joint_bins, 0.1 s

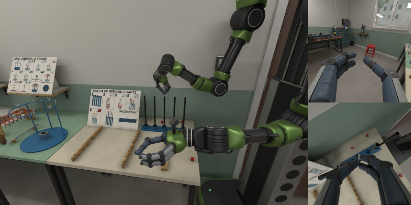R joints -10 12 111 -44 -99 -161, 509 -265 1032, -22 -35 -91, -82 57 -2, 0, tips 0 -7 145, 12 9 147, -12 4 145. L joints 12 -13 109 66 -25 26, 604 332 1045, 87 49 -8, 49 -87 -3, 16, tips 0 17 146, 12 -16 147, -12 -16 146. Torso joints 699. Base. Camera 562 679 1364, 1 -92 -40, -100 -1 -2

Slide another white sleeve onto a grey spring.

128 128 127 127 129 129 0 128 128 128 128 128 128 128 128 128 128 128 128 128 128 128 33 128 128 128 128 128 128 128 128 128 128 128 128 128
